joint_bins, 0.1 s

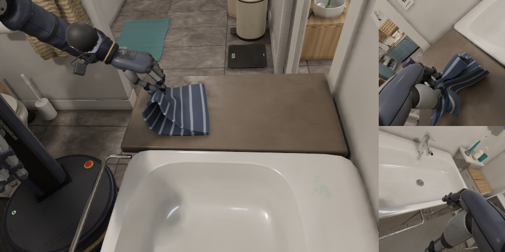R joints 110 0 -94 81 -106 84 -98, 552 102 1093, 0 0 -100, 100 0 0, 96, tips 15 -12 123, 21 106 124, 4 106 125, -13 107 122, -28 104 102. L joints -9 34 18 137 4 -98 44, 399 437 910, 14 15 -98, -69 -69 -21, 0, tips 20 -62 112, 21 -82 125, 4 -61 124, -12 -59 122, -27 -60 109. Torso joints 664. Camera 980 195 1434, -58 34 -74, 61 78 -12

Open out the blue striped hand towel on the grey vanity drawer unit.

128 128 128 128 128 128 128 255 128 128 128 128 128 128 128 128 128 128 128 128 128 128 128 128 128 128 128 128 128 128 0 128 128 128 128 128 128 128 128 128 128 128 128 128 128 128 128
